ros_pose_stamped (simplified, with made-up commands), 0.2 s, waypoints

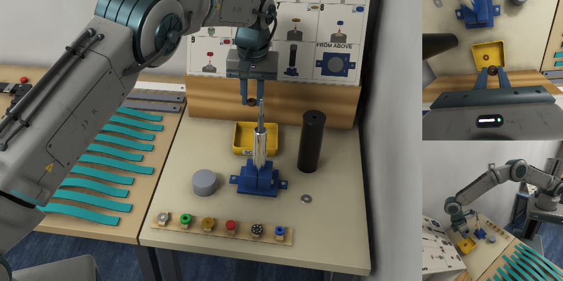R 527 -502 139, 0 0 -100, 41 91 0, 23. Base. Camera -243 -248 762, 72 -14 -68, -24 -97 -5
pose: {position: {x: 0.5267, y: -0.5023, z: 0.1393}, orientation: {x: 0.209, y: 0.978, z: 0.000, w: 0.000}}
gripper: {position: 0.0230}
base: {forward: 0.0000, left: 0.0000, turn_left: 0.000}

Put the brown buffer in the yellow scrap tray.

pose: {position: {x: 0.5318, y: -0.5029, z: 0.0881}, orientation: {x: 0.208, y: 0.978, z: -0.001, w: 0.002}}
gripper: {position: 0.0000}
